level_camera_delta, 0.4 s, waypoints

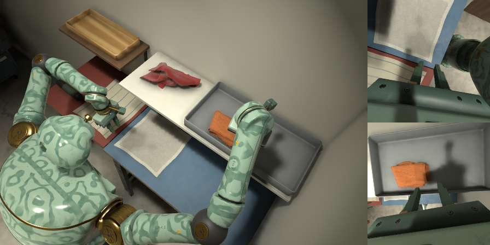R 233 725 415, 18 93 32, 87 0 -50, 43. L -251 1019 614, 18 98 -8, -50 2 -86, 27. Base. Camera 1960, 4 84 54, 100 -5 0

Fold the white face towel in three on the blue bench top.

R428505464498471501486 L498554498484509481500 B500500500
